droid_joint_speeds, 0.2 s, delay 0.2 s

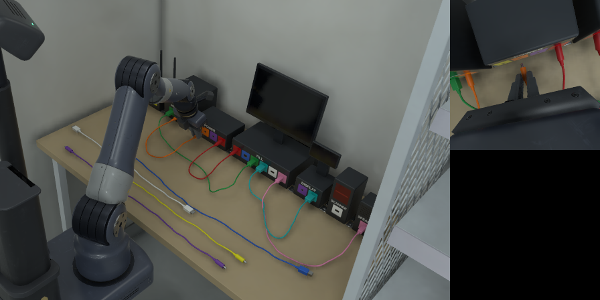R joints -21 42 78 -12 41 29, 608 177 848, 37 0 -93, -1 -100 0, 10. Torso joints 401. Base. Camera -528 -834 1969, 62 48 -61, 66 -75 8

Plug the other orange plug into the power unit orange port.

[0.02, 0.09, -0.14, -0.01, 0.03, -0.03, 1.00, 0.000, 0.000, 0.000, 0.00]
